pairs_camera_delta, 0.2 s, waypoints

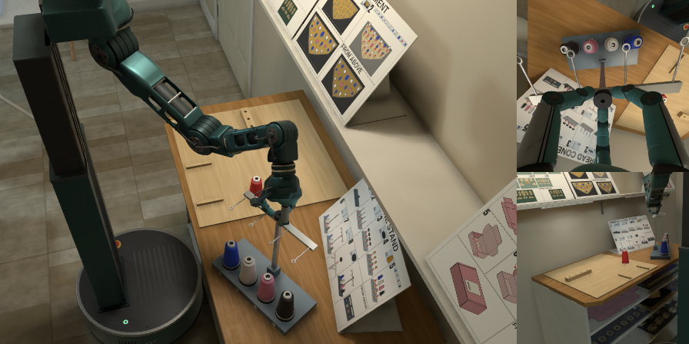R 58 115 1409, -4 67 74, -15 -74 66, 30, tips 0 -23 152, 21 12 152, -20 12 152. Base. Camera 1440, 4 -67 -74

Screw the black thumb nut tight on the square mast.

position x=+0 y=+0 z=+0 rotation rx=+1.0 ry=-17.2 rz=-18.8 grip=-1 thumb thumb_x=+0 thumb_y=+1 thumb_z=+1 index index_x=-1 index_y=+0 index_z=+1 middle middle_x=+1 middle_y=-1 middle_z=+1 | base forward=+0 left=+0 turn_left=+0.0
